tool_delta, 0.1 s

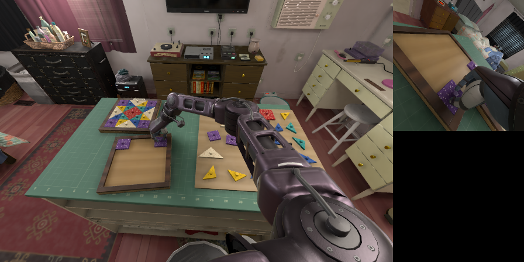R -160 533 435, 0 100 0, -95 0 -30, 8, tips 13 25 105, 13 54 106, 5 37 58, -8 34 51, -18 34 46. Base. Head -28 48. Camera 1421, 0 74 67, 100 0 0

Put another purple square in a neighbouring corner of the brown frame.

R501497487500500500510t500494500i499508500m500500502r500500502l500499500 B500500500
